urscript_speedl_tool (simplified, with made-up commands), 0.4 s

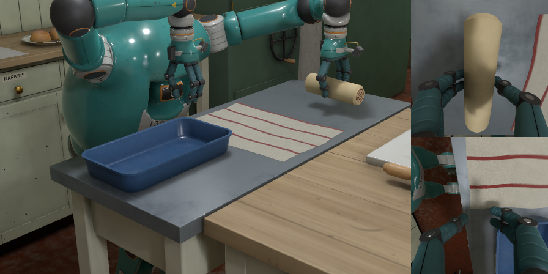R -63 435 1436, 0 100 0, 72 0 -70, 38, tips 0 -28 145, 12 26 147, -12 26 147. L 343 459 1550, 1 100 0, -73 0 -68, 44, tips 0 31 145, 12 -31 147, -12 -31 146. Base. Camera 521, -1 36 93, 100 2 0

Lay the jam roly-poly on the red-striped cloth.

right: speedl(in_tool([0.000, 0.000, 0.000, 0.00, 0.00, 0.00]), a=5)
right: rq_move(196)
right: set_thumb([0.000, 0.007, 0.000])
right: set_index([0.000, -0.006, -0.001])
right: set_middle([0.000, -0.006, -0.001])
left: speedl(in_tool([-0.029, 0.169, -0.001, 0.00, 0.00, 1.17]), a=5)
left: rq_move(196)
left: set_thumb([0.000, 0.000, 0.000])
left: set_index([0.000, 0.000, 0.000])
left: set_middle([0.000, 0.000, 0.000])
set_base([0.000, 0.000, 0.000])
